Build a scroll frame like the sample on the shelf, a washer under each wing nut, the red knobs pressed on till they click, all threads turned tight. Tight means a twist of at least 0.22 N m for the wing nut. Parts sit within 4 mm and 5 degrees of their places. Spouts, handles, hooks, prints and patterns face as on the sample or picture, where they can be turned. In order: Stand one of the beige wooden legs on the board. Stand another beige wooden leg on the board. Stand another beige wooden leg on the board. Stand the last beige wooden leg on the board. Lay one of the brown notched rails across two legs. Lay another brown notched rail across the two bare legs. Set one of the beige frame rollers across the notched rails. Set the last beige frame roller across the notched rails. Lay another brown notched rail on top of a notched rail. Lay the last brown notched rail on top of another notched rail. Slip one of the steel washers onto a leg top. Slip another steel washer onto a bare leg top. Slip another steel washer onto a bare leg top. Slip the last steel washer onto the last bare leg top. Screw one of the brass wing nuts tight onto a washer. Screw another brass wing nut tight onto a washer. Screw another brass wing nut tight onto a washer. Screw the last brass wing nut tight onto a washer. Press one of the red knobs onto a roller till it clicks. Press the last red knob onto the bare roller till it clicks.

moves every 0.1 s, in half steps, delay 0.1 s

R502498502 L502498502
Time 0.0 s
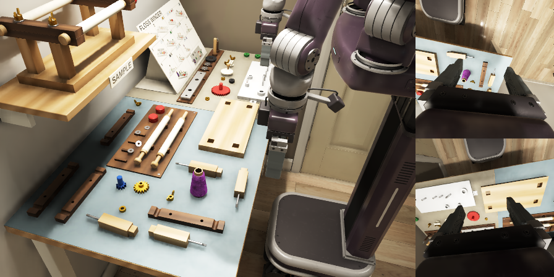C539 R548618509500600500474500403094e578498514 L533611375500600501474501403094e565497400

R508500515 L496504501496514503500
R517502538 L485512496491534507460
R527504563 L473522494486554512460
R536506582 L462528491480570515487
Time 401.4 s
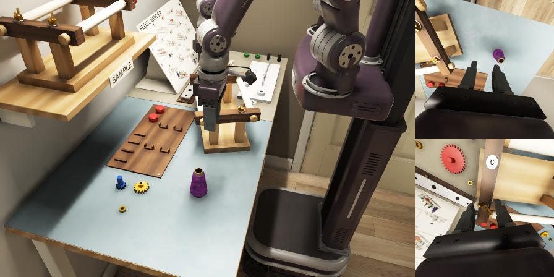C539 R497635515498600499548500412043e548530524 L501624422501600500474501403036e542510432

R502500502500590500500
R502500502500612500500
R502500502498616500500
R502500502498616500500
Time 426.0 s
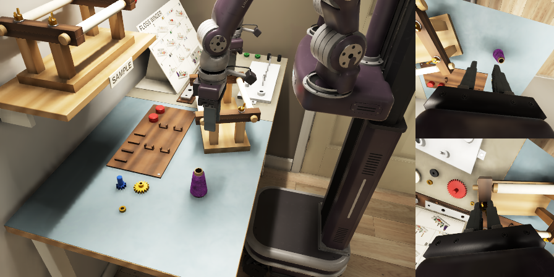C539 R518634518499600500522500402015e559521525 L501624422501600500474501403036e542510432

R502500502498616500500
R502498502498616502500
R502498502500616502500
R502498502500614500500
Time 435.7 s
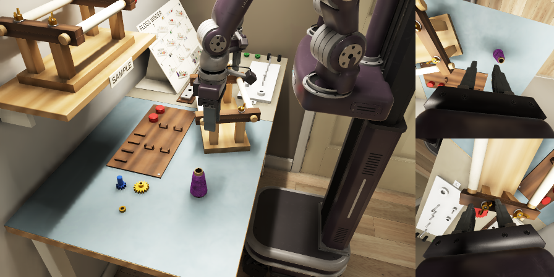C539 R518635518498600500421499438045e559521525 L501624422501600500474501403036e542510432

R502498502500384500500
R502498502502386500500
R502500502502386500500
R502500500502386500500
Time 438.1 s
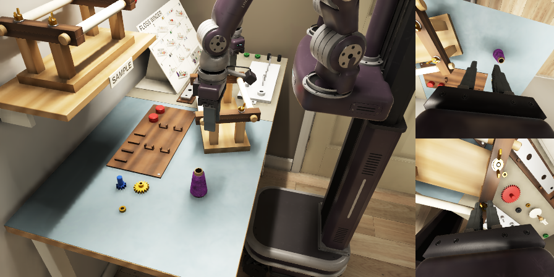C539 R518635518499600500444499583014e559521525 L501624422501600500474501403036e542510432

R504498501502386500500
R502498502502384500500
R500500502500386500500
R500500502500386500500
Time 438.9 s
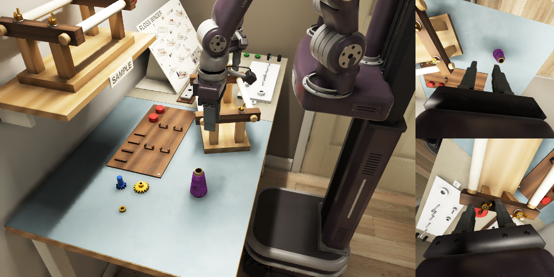C539 R518635518498600500421499438045e559521525 L501624422501600500474501403036e542510432

R502498502502386500500
R502498502500384498500
R502498502500384498500
R502500502502386500500
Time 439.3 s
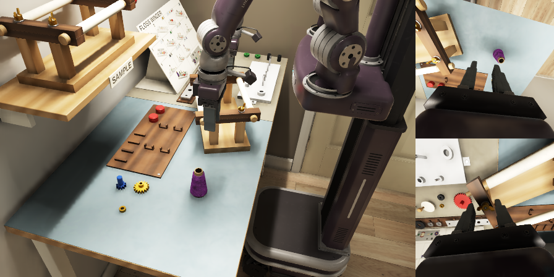C539 R518635518499600500493500400045e558521525 L501624422501600500474501403036e542510432

R502498500502386502500
R502498500502410500500
R502498502500456500500
hold
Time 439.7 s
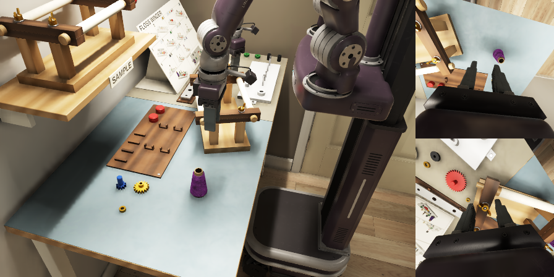C539 R518635518499600500560501420045e558521525 L501624422501600500474501403036e542510432

hold
R502498500500500500500
hold
hold
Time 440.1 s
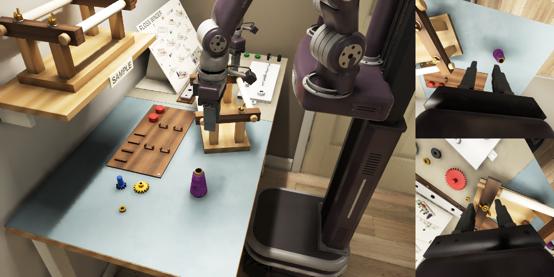C539 R518635518499600500561501420045e558521525 L501624422501600500474501403036e542510432

R502500502500500500463
hold
R502500502
hold
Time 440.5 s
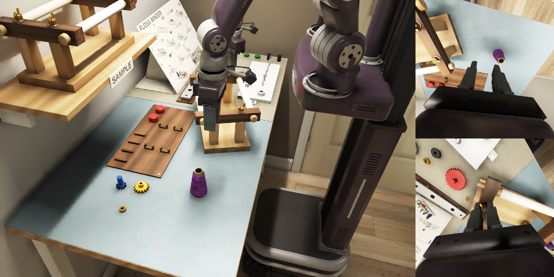C539 R518635518499600500561501421014e558521525 L501624422501600500474501403036e542510432

hold
R502500502500500500494
R502500502500526500500
R502500502500570502500
R502500502498602502500
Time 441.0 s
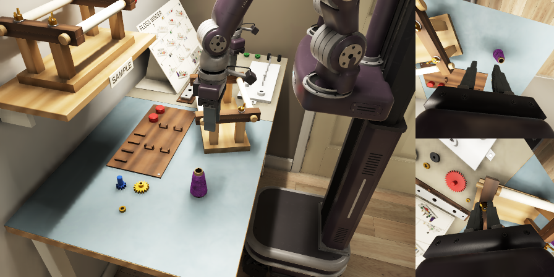C539 R518635518499600500549501413014e558521525 L501624422501600500474501403036e542510432

R502500502498612500500
R502500502498614500500
R502500502498616500500
R502500502498616502500
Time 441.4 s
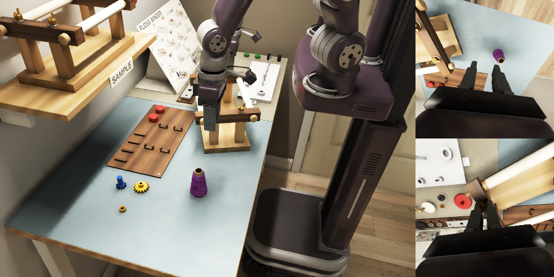C539 R518635518499600500471500404014e558521525 L501624422501600500474501403036e542510432

R502498502498614502500
R502498502498614500500
R502498502498616500500
R502498502498616500500
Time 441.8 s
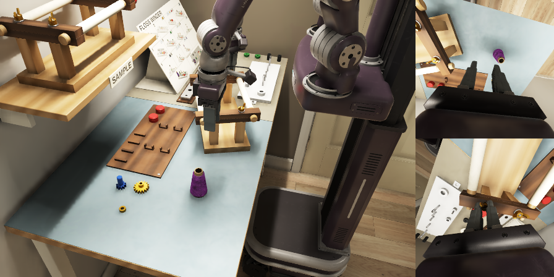C539 R518635518499600500410499457014e558521525 L501624422501600500474501403036e542510432

R504500499500614502500
R504498499500616500500
R504498501498614500500
R502498502498614500500
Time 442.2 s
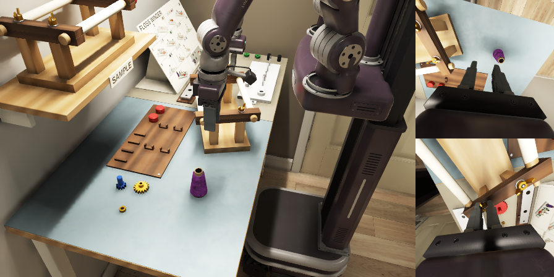C539 R518635518499600500407499538014e558521525 L501624422501600500474501403036e542510432

R502498502498616502500
R502498502500566502500
R502498502500476502500
R502498502500410500531
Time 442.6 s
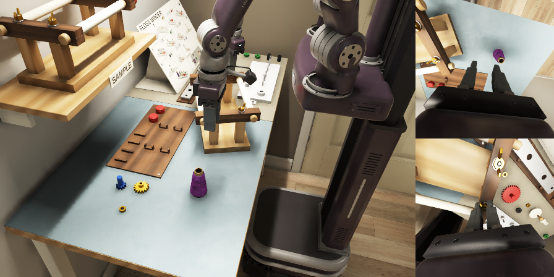C539 R518635518499600500443499582014e558521525 L501624422501600500474501403036e542510432

R502498502502388500500
R502498502502386500500
R502500502502386500500
R502500502500386500500
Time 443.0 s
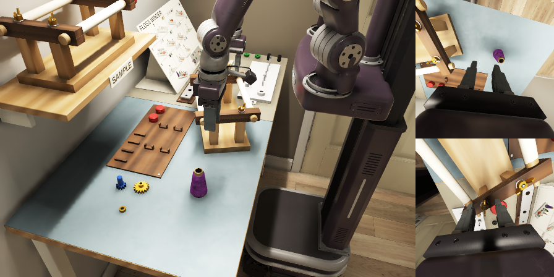C539 R518635518498600500401498517045e558521525 L501624422501600500474501403036e542510432

R502498500500386500500
R502498500502386500500
R502498502502386500500
R502498502502386500500
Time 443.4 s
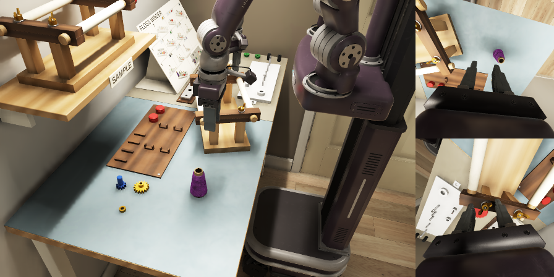C539 R518635518498600500421499439045e558521525 L501624422501600500474501403036e542510432

R502498502500384500500
R502498502502386500500
R502498502502386500500
R502498500502384500500
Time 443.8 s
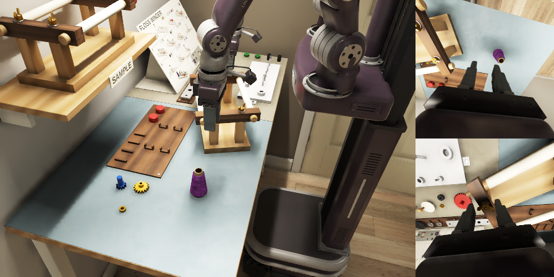C539 R518635518498600500492500400045e558521525 L501624422501600500474501403036e542510432

R502500500502384500500
R502500502500436500463
R502498502500524500500
R502498502500590500500
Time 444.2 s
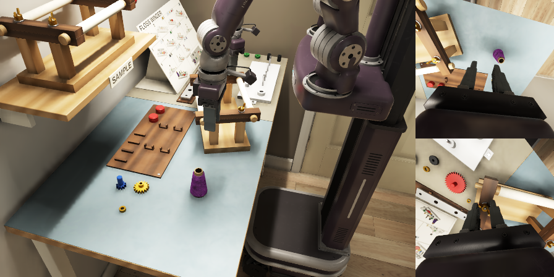C539 R518635518498600500548501412015e558521525 L501624422501600500474501403036e542510432

R500498500498612500500
R500498502498616500500
R500498502498614502494
R502498502500616502500
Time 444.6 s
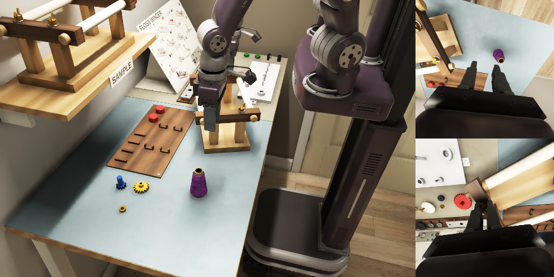C539 R518635518499600500471500404014e558521525 L501624422501600500474501403036e542510432

R502498502500616502500
R502498502498614500500
R502498502498614502500
R502498502498616502500
